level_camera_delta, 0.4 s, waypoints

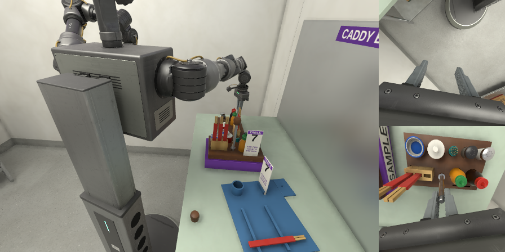R 327 507 1076, 0 100 0, -23 0 97, 13. L -318 287 1058, 0 100 0, -81 0 -58, 60. Base. Camera 1507, 0 51 86, 100 0 0

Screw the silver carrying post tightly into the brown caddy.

R500500500500499500511 L500500500 B500500500
